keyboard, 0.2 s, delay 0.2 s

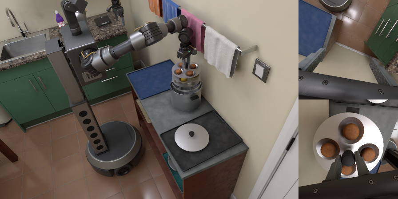R 136 847 1170, 0 100 0, -74 0 -67, 31. L -336 764 1741, 0 100 0, -53 0 85, 110. Base. Camera 1184, -9 69 72, 99 12 0

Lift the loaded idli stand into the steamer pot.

R> a2 f17 s2 x29
